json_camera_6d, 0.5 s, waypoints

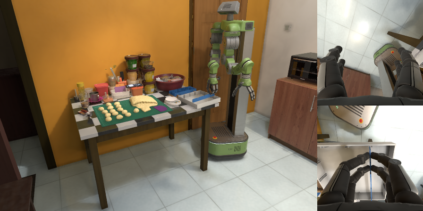R 484 -114 1980, 5 92 39, 53 31 -79, 0, tips 18 -6 146, 18 7 146, -18 7 146, -18 -6 146. L 658 -71 1697, 4 92 38, -74 -23 63, 126, tips 18 74 147, 18 -74 147, -18 -74 147, -18 74 147. Base. Camera 754, -4 -92 -39
{"right": {"position": [0.484, -0.114, 1.980], "rotation": [0.844, -0.249, 0.476, 0.535, 0.307, -0.787], "gripper": 0.000, "thumb": [0.018, -0.006, 0.146], "index": [0.018, 0.007, 0.146], "middle": [-0.018, 0.007, 0.146], "ring": [-0.018, -0.006, 0.146]}, "left": {"position": [0.658, -0.071, 1.697], "rotation": [-0.668, 0.313, -0.675, -0.743, -0.227, 0.630], "gripper": 0.126, "thumb": [0.018, 0.074, 0.147], "index": [0.018, -0.074, 0.147], "middle": [-0.018, -0.074, 0.147], "ring": [-0.018, 0.074, 0.147]}, "base": [0.000, 0.000, 0.000]}

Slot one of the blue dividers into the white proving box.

{"right": {"position": [0.487, -0.108, 1.980], "rotation": [0.849, -0.239, 0.471, 0.527, 0.314, -0.790], "gripper": 0.000, "thumb": [0.018, 0.012, 0.137], "index": [0.018, -0.021, 0.129], "middle": [-0.018, -0.020, 0.130], "ring": [-0.018, 0.021, 0.130]}, "left": {"position": [0.658, -0.070, 1.696], "rotation": [-0.668, 0.313, -0.675, -0.743, -0.227, 0.630], "gripper": 0.126, "thumb": [0.018, 0.074, 0.147], "index": [0.018, -0.074, 0.147], "middle": [-0.018, -0.074, 0.147], "ring": [-0.018, 0.074, 0.147]}, "base": [0.000, 0.001, 0.000]}
